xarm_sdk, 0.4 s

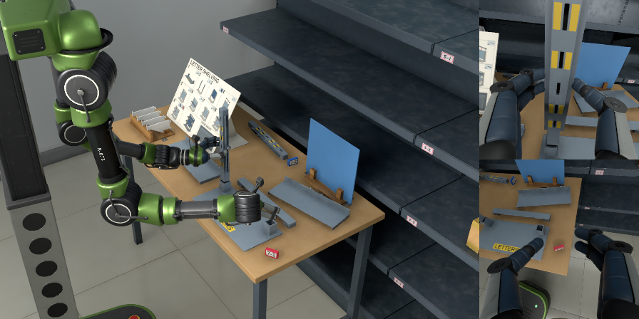R 550 -250 260, 69 32 -65, 42 -91 0, 46, tips 0 -32 145, 12 31 146, -12 31 146. L 586 189 221, 98 21 0, 21 -98 0, 34, tips 0 25 144, 12 -26 146, -12 -25 146. Base. Camera -86 -1514 1421, 33 75 -57, 92 -40 0
right.set_servo_cartesian([550.5, -250.2, 260.1, -180.0, -49.7, 25.0])
right.set_gripper_position(311)
right.move_thumb(0.0, -32.3, 145.1)
right.move_index(11.5, 30.9, 146.5)
right.move_middle(-11.5, 30.9, 146.5)
left.set_servo_cartesian([585.9, 188.9, 220.9, 160.7, -89.8, 31.7])
left.set_gripper_position(228)
left.move_thumb(0.0, 25.4, 144.2)
left.move_index(11.5, -25.5, 146.0)
left.move_middle(-11.5, -25.5, 146.1)
base.move(0.0, 0.0, 0.0)

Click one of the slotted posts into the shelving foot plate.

right.set_servo_cartesian([550.4, -250.2, 260.2, -180.0, -49.7, 25.0])
right.set_gripper_position(314)
right.move_thumb(0.0, -32.6, 145.2)
right.move_index(11.5, 31.0, 146.5)
right.move_middle(-11.5, 31.0, 146.5)
left.set_servo_cartesian([585.9, 189.2, 208.9, 164.0, -89.9, 28.3])
left.set_gripper_position(129)
left.move_thumb(0.0, -1.4, 133.6)
left.move_index(11.5, -1.9, 137.3)
left.move_middle(-11.5, -1.8, 137.3)
